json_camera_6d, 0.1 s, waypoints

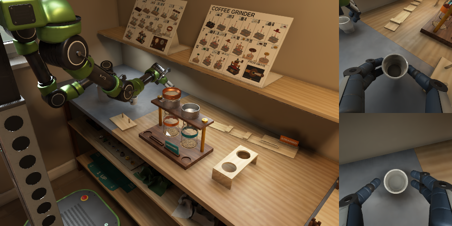R 3 -161 1714, 50 49 71, 57 43 -70, 65, tips 0 -41 145, 12 40 147, -12 41 147. L -220 -86 1555, 75 63 20, -20 50 -84, 44, tips 0 30 145, 12 -31 147, -12 -31 147. Base. Camera 1623, 0 -85 -52
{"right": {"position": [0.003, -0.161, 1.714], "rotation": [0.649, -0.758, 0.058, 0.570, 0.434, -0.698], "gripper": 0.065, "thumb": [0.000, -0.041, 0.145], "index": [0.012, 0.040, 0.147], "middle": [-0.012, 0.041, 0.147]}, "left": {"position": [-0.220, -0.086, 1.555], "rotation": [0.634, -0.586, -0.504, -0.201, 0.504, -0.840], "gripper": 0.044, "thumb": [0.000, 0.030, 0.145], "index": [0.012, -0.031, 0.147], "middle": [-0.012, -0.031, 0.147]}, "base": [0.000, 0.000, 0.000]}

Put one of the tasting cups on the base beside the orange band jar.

{"right": {"position": [0.004, -0.151, 1.719], "rotation": [0.643, -0.764, 0.049, 0.570, 0.435, -0.697], "gripper": 0.064, "thumb": [0.000, -0.041, 0.145], "index": [0.012, 0.040, 0.146], "middle": [-0.012, 0.041, 0.147]}, "left": {"position": [-0.220, -0.086, 1.553], "rotation": [0.631, -0.591, -0.502, -0.191, 0.509, -0.839], "gripper": 0.029, "thumb": [0.000, 0.020, 0.142], "index": [0.012, -0.021, 0.144], "middle": [-0.012, -0.021, 0.145]}, "base": [0.000, -0.001, 0.000]}
